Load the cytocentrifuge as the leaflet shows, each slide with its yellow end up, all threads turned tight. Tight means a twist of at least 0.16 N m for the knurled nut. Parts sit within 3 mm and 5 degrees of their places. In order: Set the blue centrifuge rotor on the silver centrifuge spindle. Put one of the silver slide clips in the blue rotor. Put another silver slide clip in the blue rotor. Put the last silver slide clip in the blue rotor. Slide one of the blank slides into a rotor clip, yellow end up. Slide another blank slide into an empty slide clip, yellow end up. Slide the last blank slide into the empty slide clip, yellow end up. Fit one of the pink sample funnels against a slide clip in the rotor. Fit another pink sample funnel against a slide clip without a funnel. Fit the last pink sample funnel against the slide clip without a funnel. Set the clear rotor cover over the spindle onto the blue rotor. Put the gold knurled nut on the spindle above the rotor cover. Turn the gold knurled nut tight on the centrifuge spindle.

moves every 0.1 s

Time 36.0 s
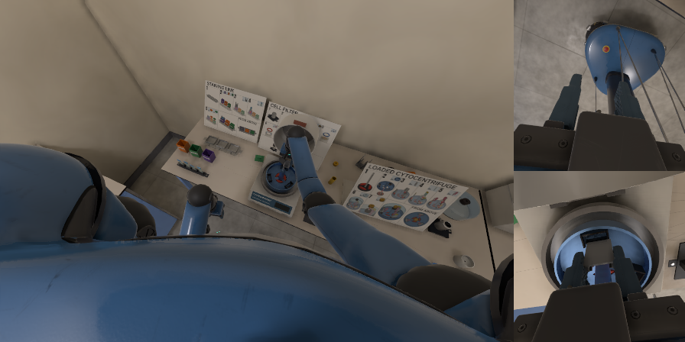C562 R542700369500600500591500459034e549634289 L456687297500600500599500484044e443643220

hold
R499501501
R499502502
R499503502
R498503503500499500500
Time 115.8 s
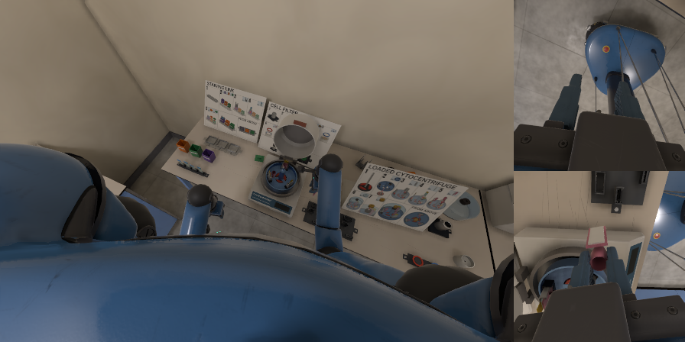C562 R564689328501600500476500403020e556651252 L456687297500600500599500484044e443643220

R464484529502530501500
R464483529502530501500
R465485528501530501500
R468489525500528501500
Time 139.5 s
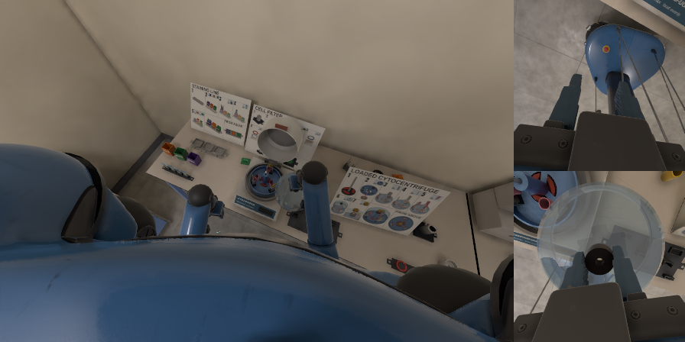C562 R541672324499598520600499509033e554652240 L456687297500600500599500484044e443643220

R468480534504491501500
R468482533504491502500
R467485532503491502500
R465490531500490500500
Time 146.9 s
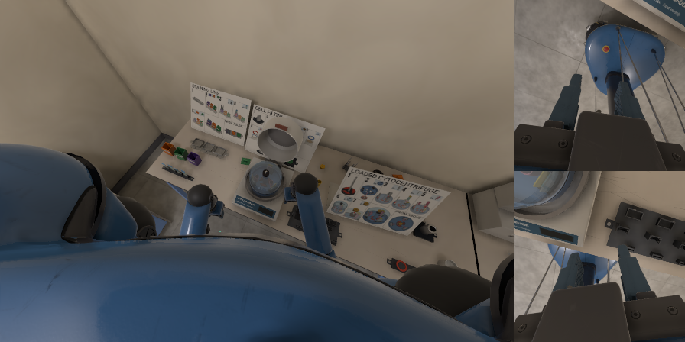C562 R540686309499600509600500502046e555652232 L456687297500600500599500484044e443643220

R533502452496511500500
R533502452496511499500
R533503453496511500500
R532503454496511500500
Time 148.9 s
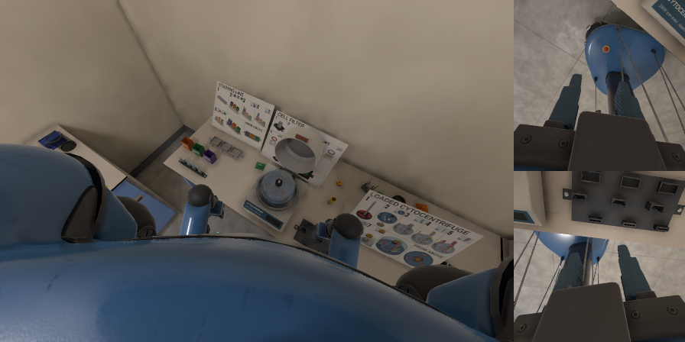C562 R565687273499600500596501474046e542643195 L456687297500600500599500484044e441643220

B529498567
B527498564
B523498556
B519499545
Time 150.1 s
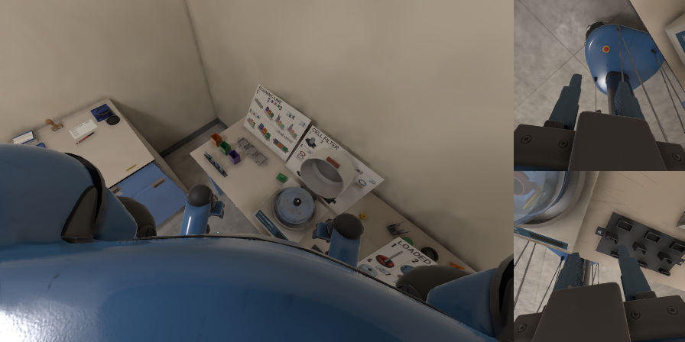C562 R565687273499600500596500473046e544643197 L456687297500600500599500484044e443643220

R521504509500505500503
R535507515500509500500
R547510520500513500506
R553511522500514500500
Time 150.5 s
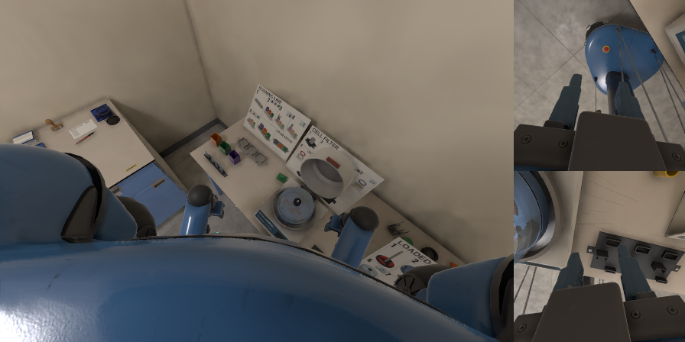C562 R583691280499600500591501458046e541648212 L456687297500600500599500484044e443643220

R554511523500514499508
R554511523499514499500
R554511523499514499511
R554510523500515499500
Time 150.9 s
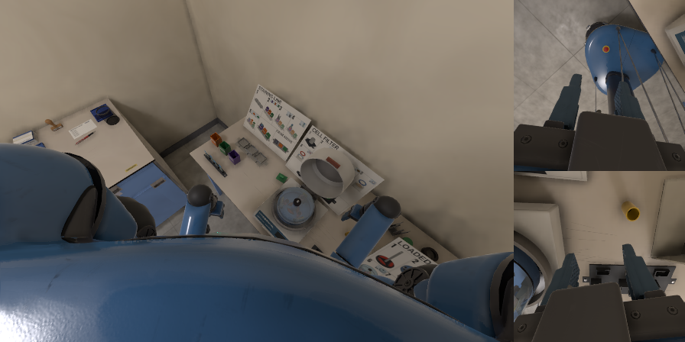C562 R606696290499600499580501440057e551652231 L456687297500600500599500484044e443643220

R554510523500515499500
R554510523500514499500
R554511523500514499505
R553512523500514499500
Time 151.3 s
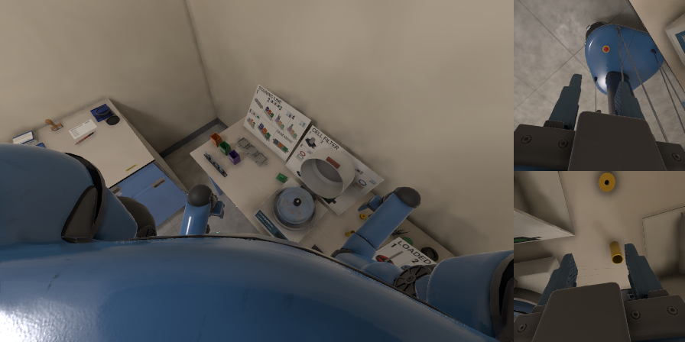C562 R631701300499600499565500424062e568651247 L456687297500600500599500484044e443643220

R549514522500514499500
R536519516501510499500
R521525510501505499500
R509531505500502499500
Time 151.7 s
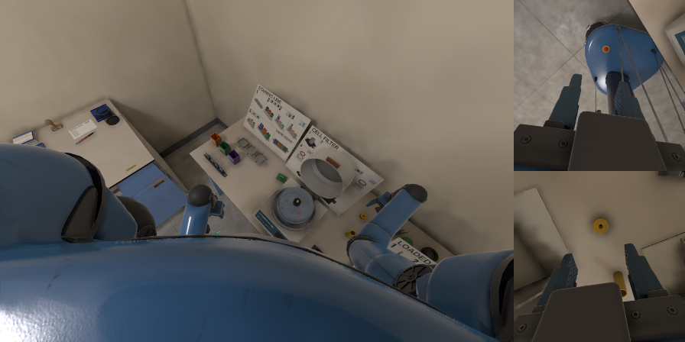C562 R645711305499600500554500416062e581646256 L456687297500600500599500484044e442643220

R502534502500501499500
R499534501
R499531501
R499522501
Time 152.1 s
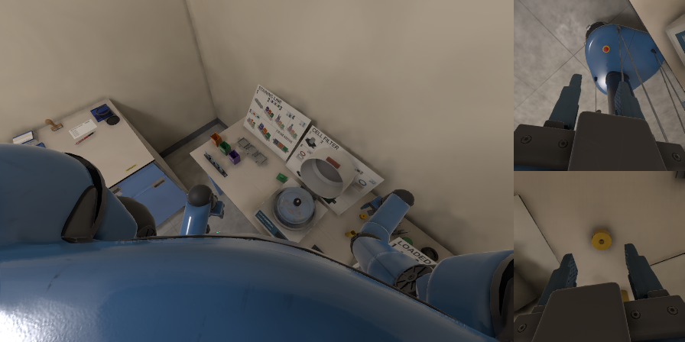C562 R645725305499600499554500416062e585644259 L456687297500600500599500484044e443643220

R500513501
R500506500
hold
hold
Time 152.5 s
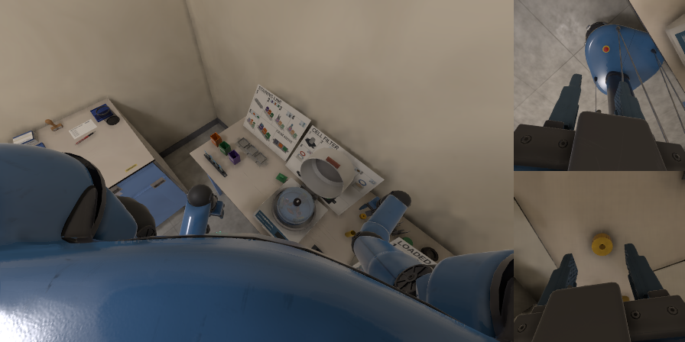C562 R645728306500600500554500416062e585643259 L456687297500600500599500484044e443643220

hold
R500507499500500500495
R500514499500500500486
R501519499
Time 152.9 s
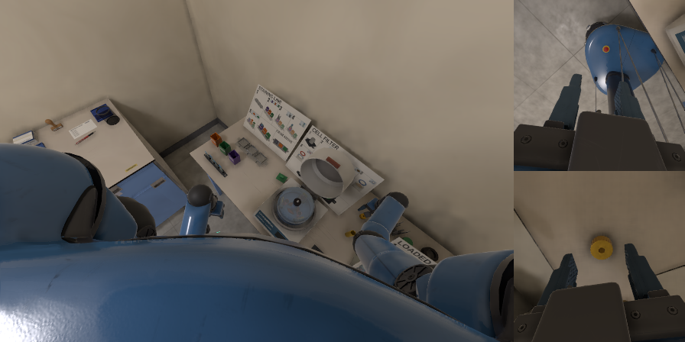C562 R645732305500600500554500416062e586643260 L456687297500600500599500484044e443643220

R501520498500500500482
R500516498
R500510499501500500460
R500504500501500499460
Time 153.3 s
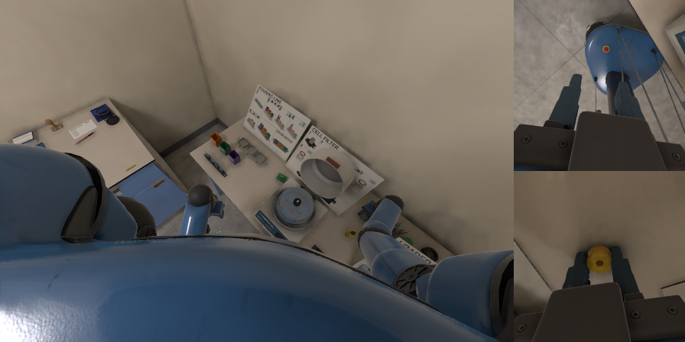C562 R645738305500600500554501416029e590641262 L456687297500600500599500484044e443643220

R500500500500500499470
hold
R500499500
R500494500
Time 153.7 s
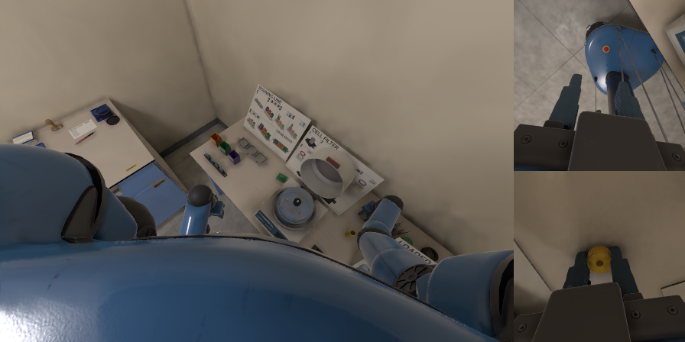C562 R645738305500600500554500416029e589641262 L456687297500600500599500484044e443643220

R500485500
R500473500
R499464500
R500460500
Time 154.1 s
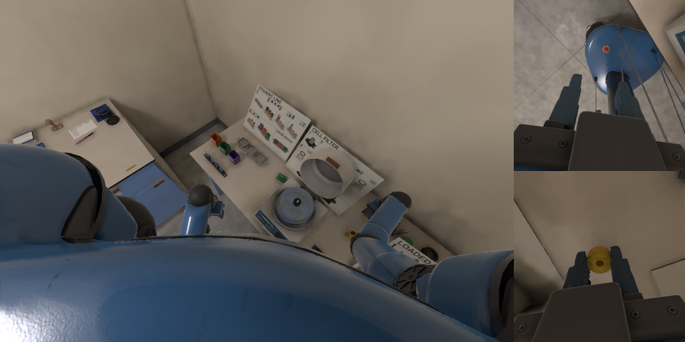C562 R645725305501600500554500416029e584644258 L456687297500600500599500484044e443643220

R500460500
R500460500
R500460500
R500461500
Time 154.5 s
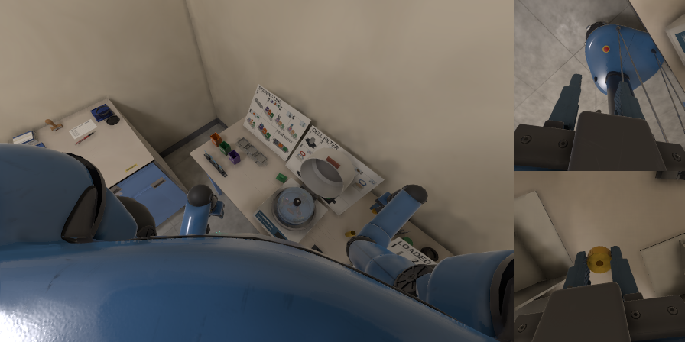C562 R645707305501600500554500416029e581646256 L456687297500600500599500484044e442643220

R499462499
R494465498500497501500
R487472496500491501500
R475483492499479500500
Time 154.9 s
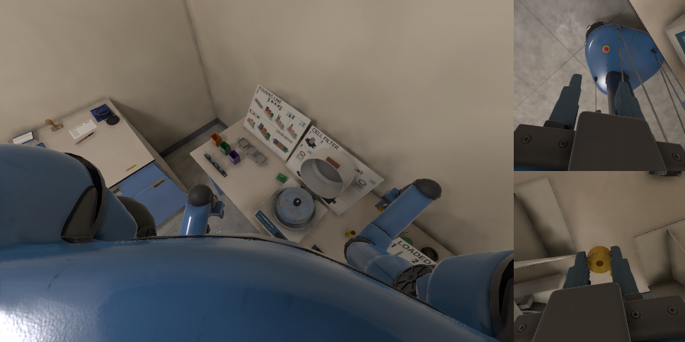C562 R641693303500600501563500422029e580646255 L456687297500600500599500484044e442643220

R464491488499467500500
R458496485500462500500
R456499484500461501500
R456500484500462501500
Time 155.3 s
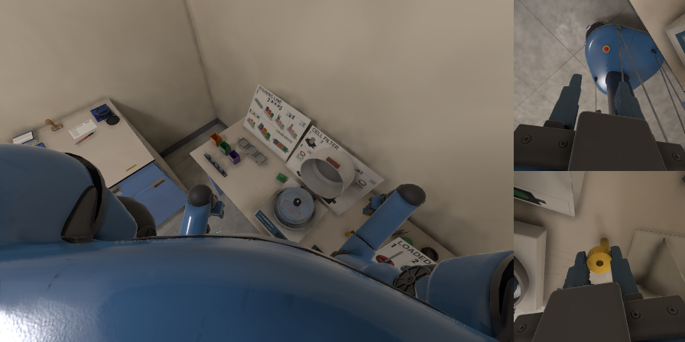C562 R622692297500600500595500469029e567651246 L456687297500600500599500484044e443643220

R456500485500462500500
R455501485500461500500
R455501486499462501500
R455501488499462501500
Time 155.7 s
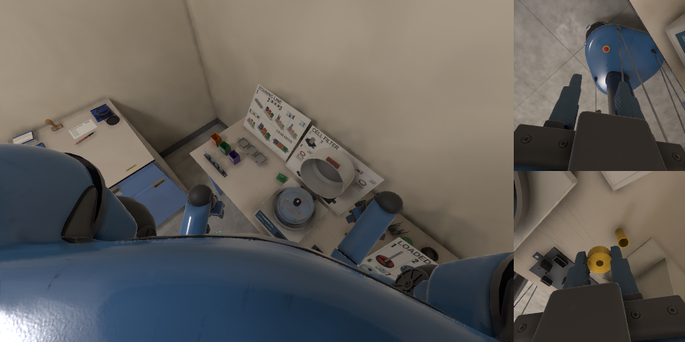C562 R602692291500600499596500528029e553652234 L456687297500600500599500484044e443643220

R456501491500462500500
R455501494501462500500
R455502498500462501500
R458503501500464501500
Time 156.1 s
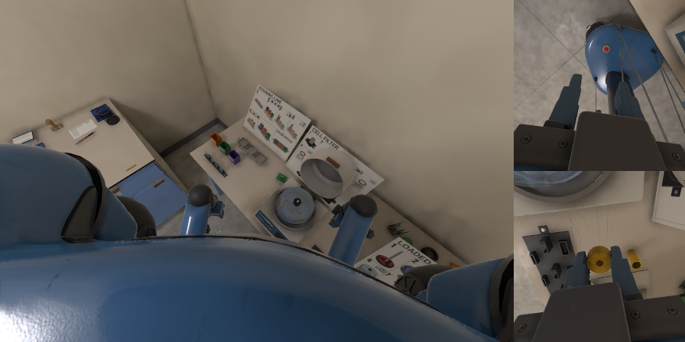C562 R582693289501600500564500576029e547651221 L456687297500600500599500484044e443643220

R463503503500468501500
R473502503500477501500
R483502503500487501500
R492501502500494501500
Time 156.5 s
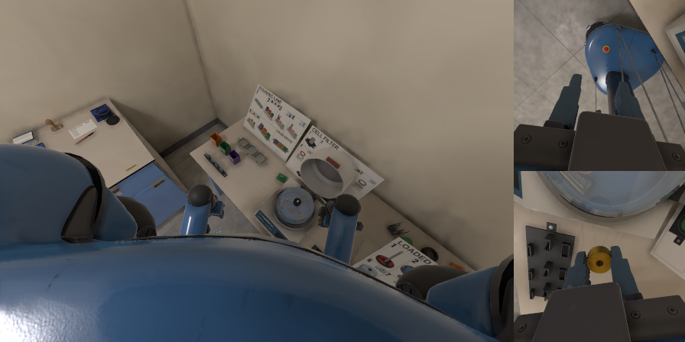C562 R572694290500600500538500592029e548650215 L456687297500600500599500484044e443643220

R498500501
hold
hold
hold
B495499492
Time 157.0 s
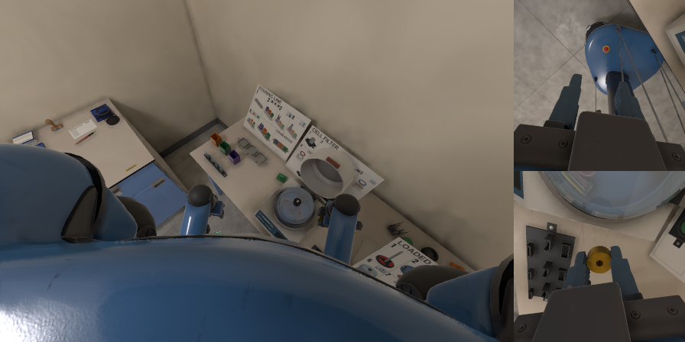C562 R571694290500600499538501593029e548650216 L456687297500600500599500484044e443643220

B487497477
B478494461
R501498496501500500500 B472493449
B467492440
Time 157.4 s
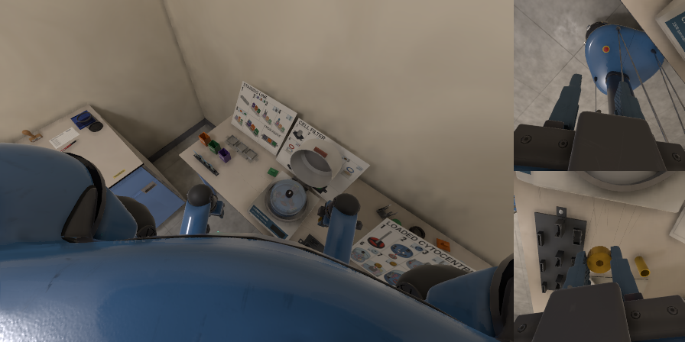C562 R572694290500600499538501593029e549650214 L456687296500600499599500484044e443643218

B464492434
B463492433
B466493437
B471494445
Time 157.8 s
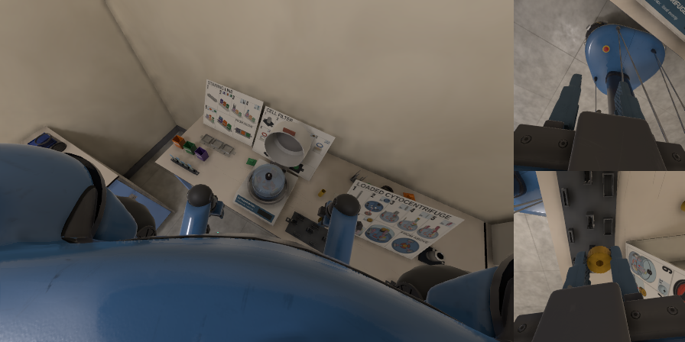C562 R571694291500600500538500593029e548650216 L455687297500600500599500484044e442643221

B477495457
B485496472
B494498487
hold
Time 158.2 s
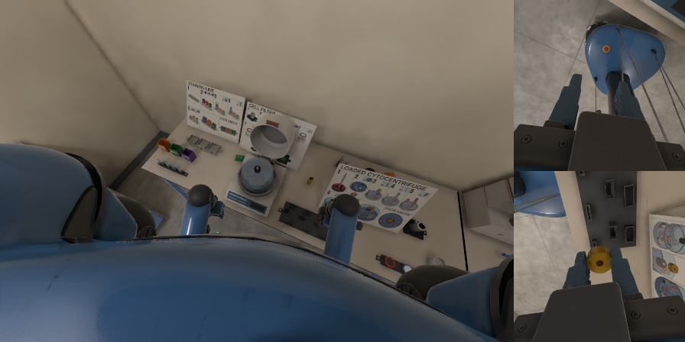C562 R571694291500600500538500593029e548650217 L456687298500600500599500484044e442643222

hold
hold
hold
hold
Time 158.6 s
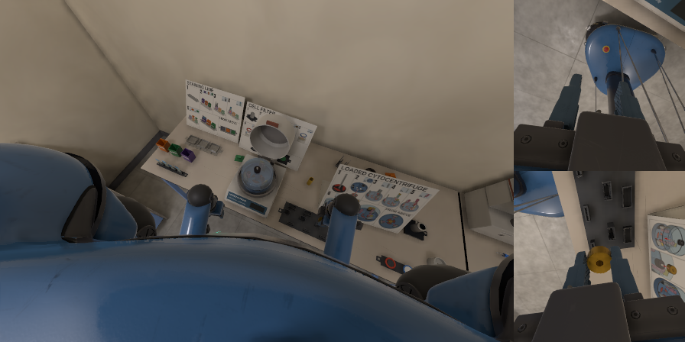C562 R572694290500600499538501593029e549650215 L456687297500600499599500484044e443643219

hold
R500500499
hold
hold
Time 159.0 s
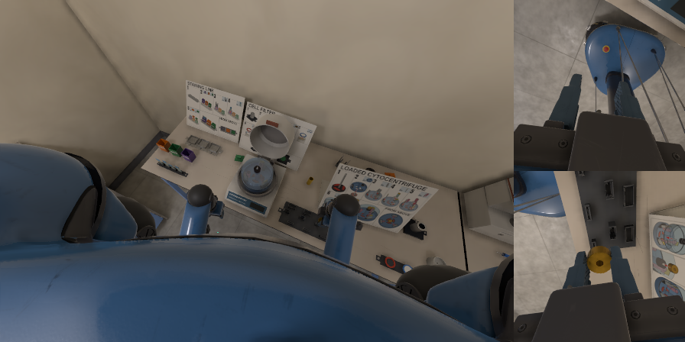C562 R571694290500600500538500593029e548650216 L456687297500600500599500484044e442643220

R493498507500494500500
R485495513500487500500
R475492522500479500500
R466490530500471500500
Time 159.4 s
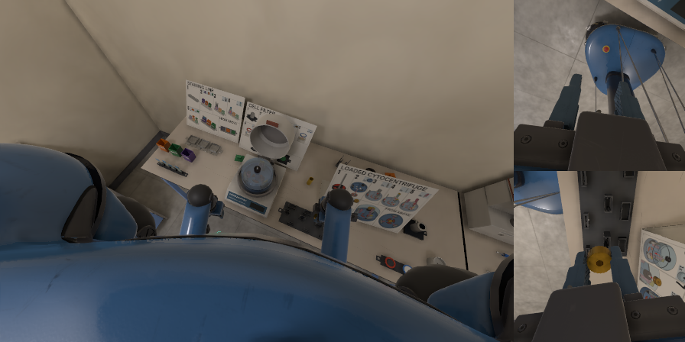C562 R565692296500600500520500598029e552651220 L456687297500600500599500484044e443643220

R461489535501467500500
R461488537502467501500
R461488536503467501500
R460489536503467501500
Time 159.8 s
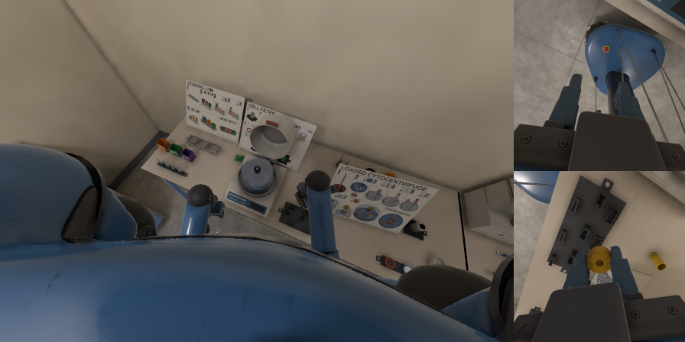C562 R548687312500600502469498595029e555652234 L456687297500600500599500484044e443643220

R460488535503466500500
R461488535503466500500
R461488536502467500500
R461488536501467499500
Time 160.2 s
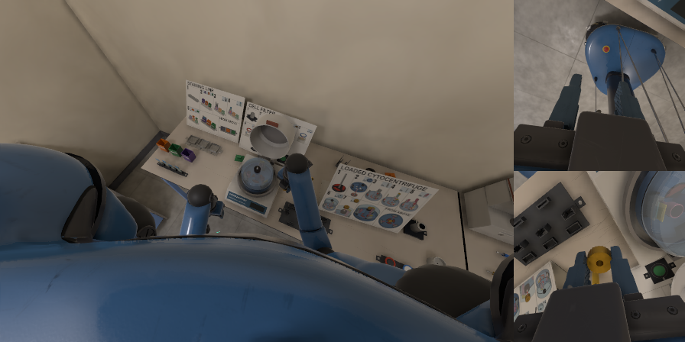C562 R531682328499600505426496567029e550651252 L456687297500600500599500484044e443643220

R461488536500467499500
R461489535499467499500
R461488534497466498500
R462488533496467498500
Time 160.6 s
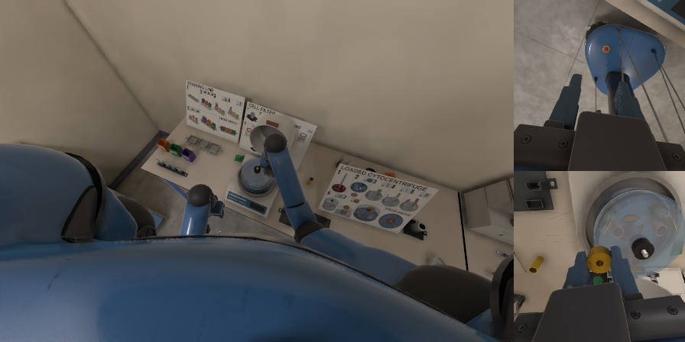C562 R513677344500600502402499522029e541644272 L456687297500600500599500484044e443643220

R467491530498471499500
R474495524500477500500
R486500514501487501500
R496504505
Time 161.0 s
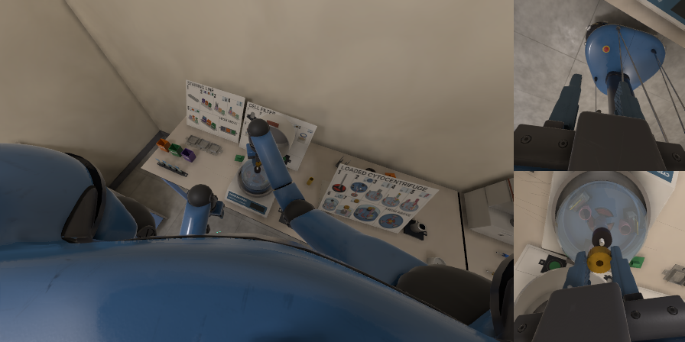C562 R502675354501600500401501487029e534636283 L456687297500600500599500484044e443643220

hold
R501501499500500500500
hold
hold
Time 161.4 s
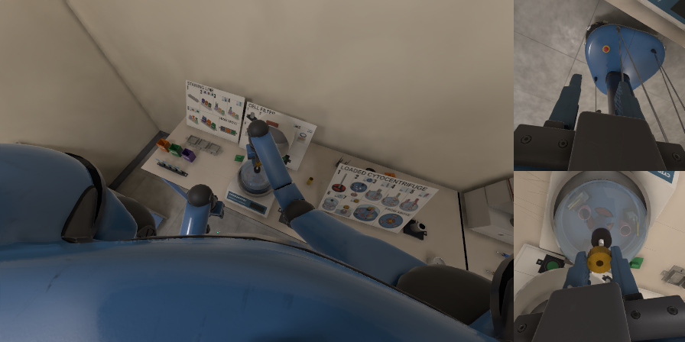C562 R502676355500600500401500487029e533636283 L456687297500600500599500484044e442643220

R499502501
R500505501
R500510501
R499514501
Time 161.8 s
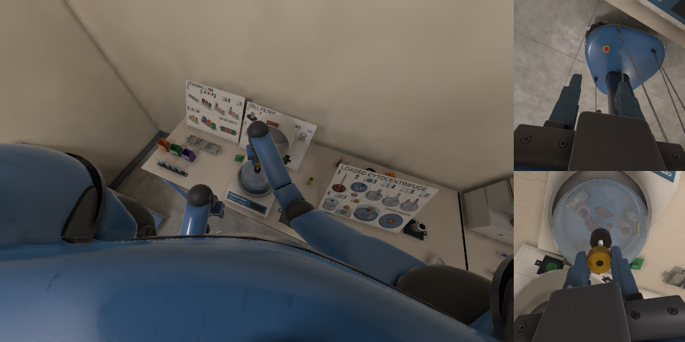C562 R502679355500600500401500487029e533636283 L456687297500600500599500484044e443643220

R499515502
R499513502
R499509501
R499505501
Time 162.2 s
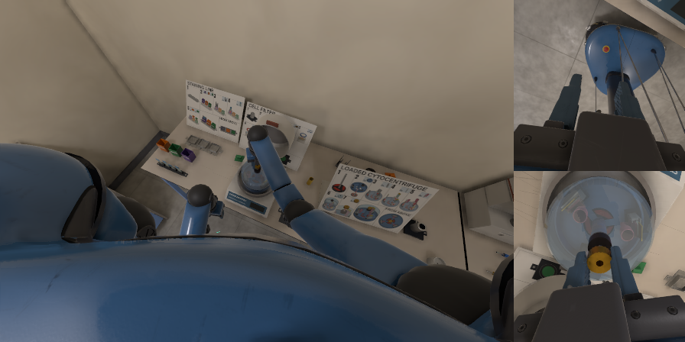C562 R501685356500600500401500487029e533636283 L456687297500600500599500484044e443643220

hold
hold
hold
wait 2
R501500499
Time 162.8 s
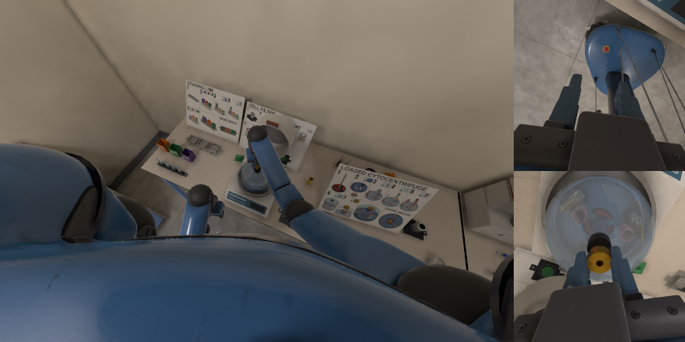C562 R501685356500600500401500487029e533636283 L456687297500600500599500484044e443643220

hold
hold
hold
R500501500
R500503500
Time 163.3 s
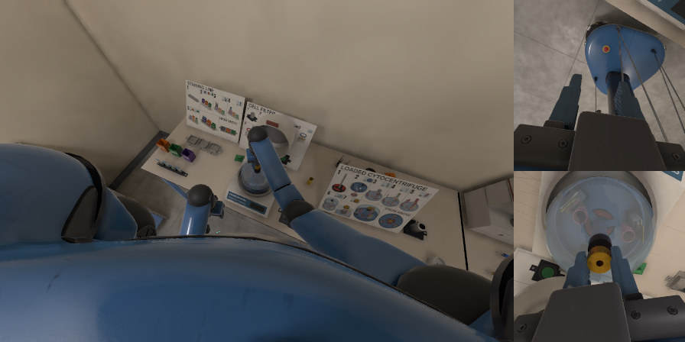C562 R501686356500600500401500487029e533636283 L456687297500600500599500484044e443643220

R500504500
R500505500
R500505500
R500505499
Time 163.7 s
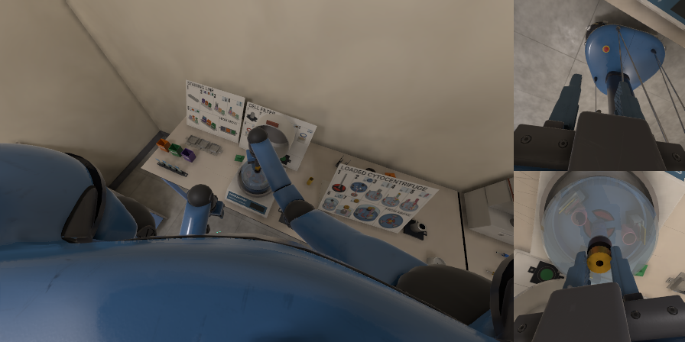C562 R501688356500600500401500487029e533636283 L456687297500600500599500484044e443643220

hold
R500501500
hold
hold
R500501500500524501500
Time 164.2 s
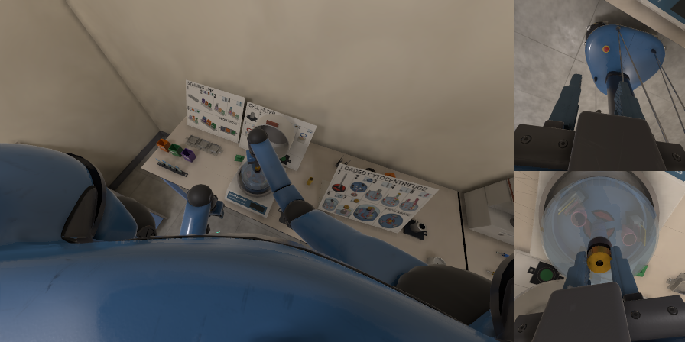C562 R501689356500600500400500492029e533636283 L456687297500600500599500484044e443643220

R500501500500549501500
R500501500500557500500
R500501500500557500500
R500501500500557500500
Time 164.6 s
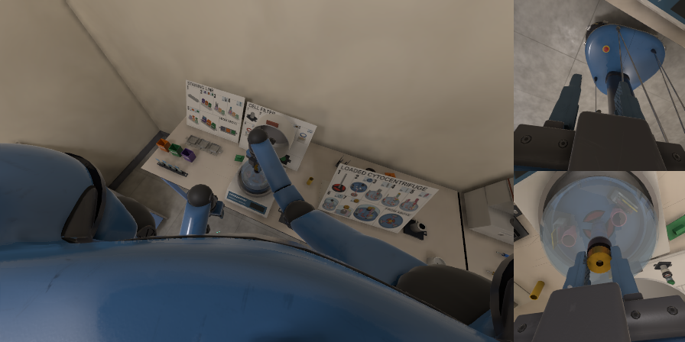C562 R501689356500600500429500570029e534636283 L456687297500600500599500484044e443643220

R500501500500558500500
R500501500500558500500
R500501500500558500500
R500501501500557500500
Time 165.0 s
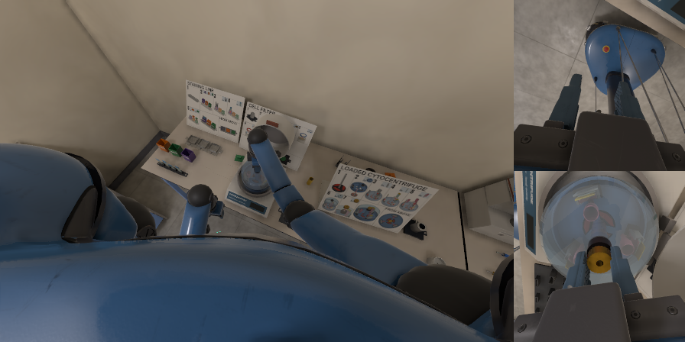C562 R501689356500600500509500600029e533636283 L456687297500600500599500484044e443643220

R500501501501557500500
R500501501501558500500
R500501501500558500500
R500501501500557500500
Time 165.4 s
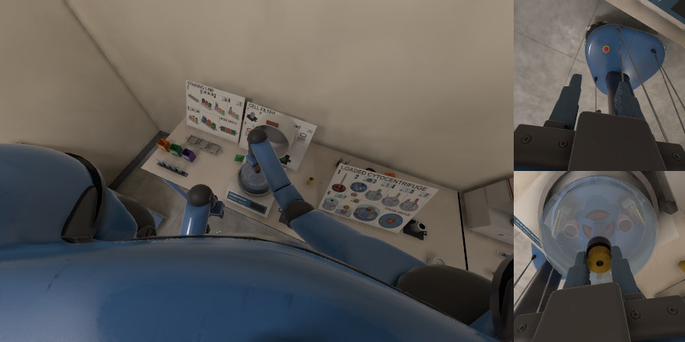C562 R501689356501600500583499556029e533636283 L456687297500600500599500484044e443643220

R500501501501557500500
R500501501501557500500
R500501501500558500500
R500501500500558500500
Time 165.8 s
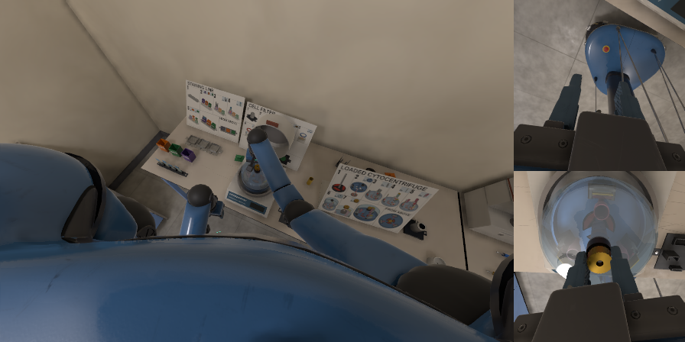C562 R501689356501600500596499472029e533636283 L456687297500600500599500484044e443643220

R500501500501557500500
R500501500501557500500
R500501500500557500500
R500501500500557500500
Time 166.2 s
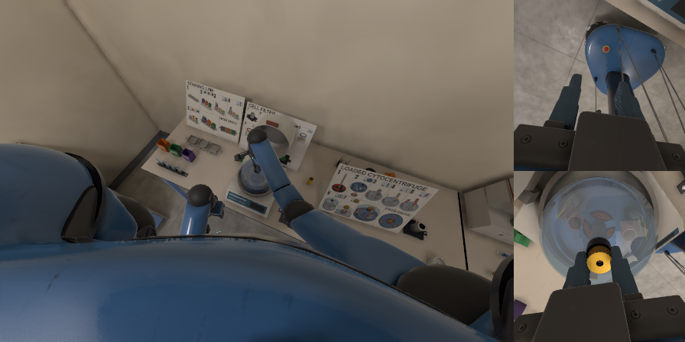C562 R501689356501600500540499408029e533636283 L456687297500600500599500484044e443643220

R500501500500557500500
R500501500500557500500
R500501500500557500500
R500501500500558500500
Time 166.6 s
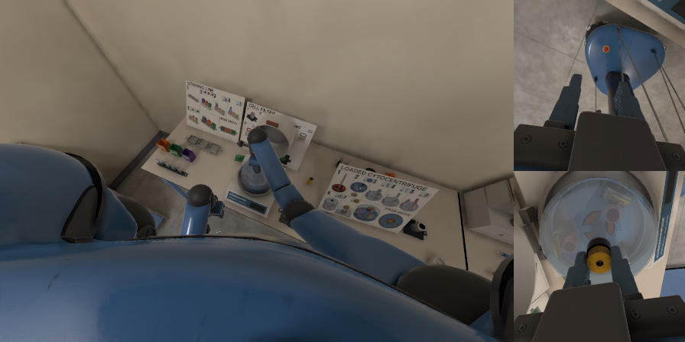C562 R501689356500600499455499411029e533636283 L456687297500600500599500484044e443643220

R500501500500554500510
R500501500500533500508
hold
hold
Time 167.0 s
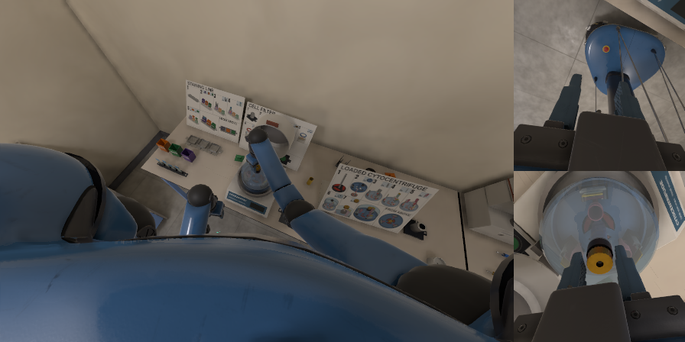C562 R501689356500600499423499436038e533636283 L456687297500600500599500484044e443643220

R500500500500496500500
R500499500500476500500
R500499500500454500500
R500500500500444500500
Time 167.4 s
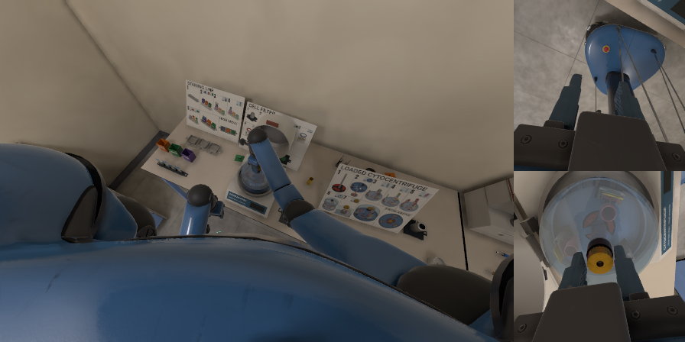C562 R501689356500600499461499408037e533636283 L456687297500600500599500484044e443643220

R500500500500443500500
R500500500500443500500
R500500500500443500500
R500499500500443500500
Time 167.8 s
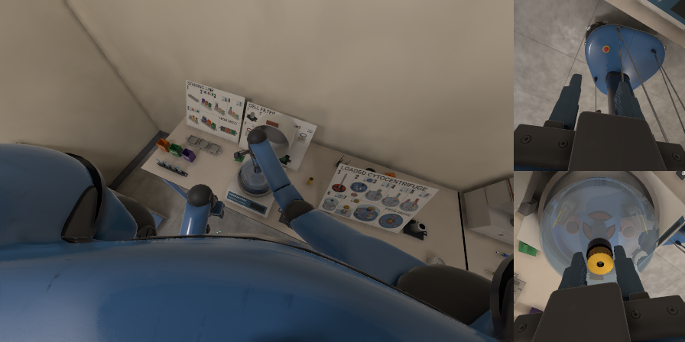C562 R501689356501600500546500411037e533636283 L456687297500600500599500484044e443643220

R500499500500443500500
R500500500500443500500
R500500500499443500500
R501500500499443500500
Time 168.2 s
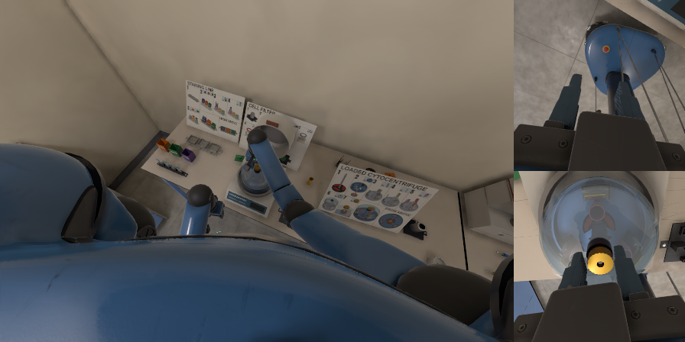C562 R501689356501600500598499479037e533636283 L456687297500600500599500484044e443643220

R501500500500443500500
R500500500500443500500
R500500499500443500500
R500499499500443500500
